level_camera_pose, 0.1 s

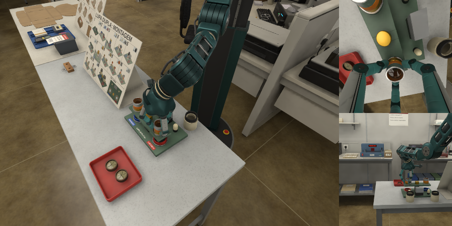R -27 495 404, 0 100 0, 98 0 -18, 34, tips 0 -26 152, 21 12 152, -22 13 151. Base. Camera 588, 1 73 69, 100 -1 0
R493624351500600500598500482034t500500500i500500500m500500500 B500500500

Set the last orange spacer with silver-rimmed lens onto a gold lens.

R493624351500600500598500482019t500503498i495498498m505498498
